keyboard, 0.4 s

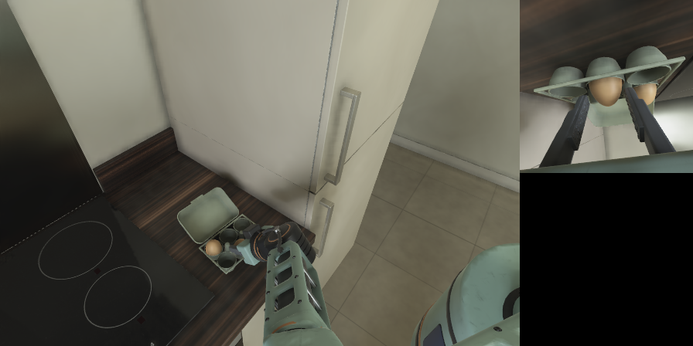R -52 658 455, -46 70 54, -75 1 -66, 46. Camera 705, 0 68 74, 100 0 0

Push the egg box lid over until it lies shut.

> a35 r26 w4 k2 e11 j6
